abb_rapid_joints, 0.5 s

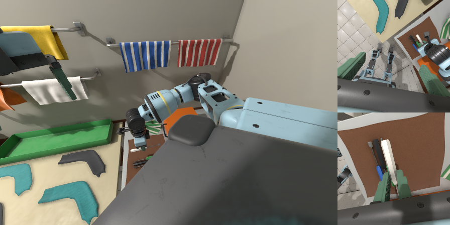R joints 98 54 -104 112 77 -74 10, 416 -267 887, 0 -2 -100, 77 -64 1, 15. L joints 128 -3 -73 67 -74 112 -104, 428 -60 1279, 0 0 -100, 0 -100 0, 110. Torso joints 485. Base. Head -54 40. Camera 105 -68 1417, 45 -62 -64, -81 -58 0
T_ROB_R: MoveAbsJ [97.8,53.8,-104.3,112.1,77.4,-74.0,10.2], vmax, fine, tool0;
T_ROB_R: g_MoveTo 14.8;
T_ROB_L: MoveAbsJ [128.0,-3.1,-73.2,66.6,-74.0,112.3,-103.7], vmax, fine, tool0;
T_ROB_L: g_MoveTo 110.0;
Set_torso [485.0];
Set_base [0.0,0.0,0.0];
Set_head [-54.3,40.1];

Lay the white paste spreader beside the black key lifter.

T_ROB_R: MoveAbsJ [91.5,50.9,-105.6,107.8,72.1,-68.8,11.2], vmax, fine, tool0;
T_ROB_R: g_MoveTo 7.9;
Set_base [-0.2,0.0,0.0];
